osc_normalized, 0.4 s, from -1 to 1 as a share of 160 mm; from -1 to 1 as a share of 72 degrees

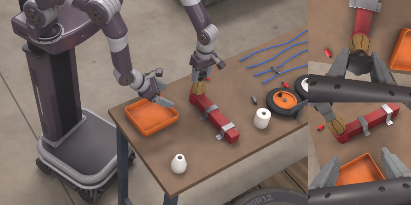R 510 -32 142, 49 56 -66, 75 -66 0, 86. L 561 136 141, 0 0 -100, -40 -92 0, 45. Base. Camera 1111 -1077 1461, -35 56 -75, 82 57 5

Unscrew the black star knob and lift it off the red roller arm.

[0.000, 0.000, 0.000, 0.000, 0.000, 0.000, -0.83, 0.000, 0.000, 0.003, -0.005, 0.006, -0.209, -0.18, 0.000, 0.000, 0.000]
